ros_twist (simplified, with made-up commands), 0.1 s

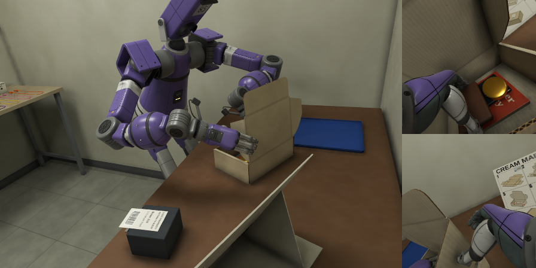R 590 -134 176, 0 85 -53, 100 0 0, 66, tips 14 4 124, 21 86 126, 4 85 125, -13 86 122. L 513 24 39, 3 -1 -100, -100 1 -3, 96, tips 15 9 124, 21 -105 125, 3 -103 125, -13 -104 122. Base. Camera 1166 -745 611, -72 55 -43, 64 76 -11

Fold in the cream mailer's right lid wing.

right_twist: {linear: {x: -0.011, y: 0.053, z: 0.015}, angular: {x: 0.00, y: 0.00, z: 0.00}}
right_gripper: {position: 0.058}
right_thumb: {thumb_x: 0.000, thumb_y: 0.000, thumb_z: 0.000}
right_index: {index_x: 0.000, index_y: -0.030, index_z: 0.000}
right_middle: {middle_x: 0.000, middle_y: -0.023, middle_z: 0.000}
right_ring: {ring_x: 0.000, ring_y: -0.023, ring_z: 0.000}
left_twist: {linear: {x: 0.000, y: 0.000, z: 0.000}, angular: {x: 0.00, y: 0.00, z: 0.00}}
left_gripper: {position: 0.082}
left_thumb: {thumb_x: 0.000, thumb_y: 0.000, thumb_z: 0.000}
left_index: {index_x: 0.000, index_y: 0.000, index_z: 0.000}
left_middle: {middle_x: 0.000, middle_y: 0.000, middle_z: 0.000}
left_ring: {ring_x: 0.000, ring_y: 0.000, ring_z: 0.000}
cmd_vel: {linear: {x: 0.000, y: 0.000}, angular: {z: 0.00}}
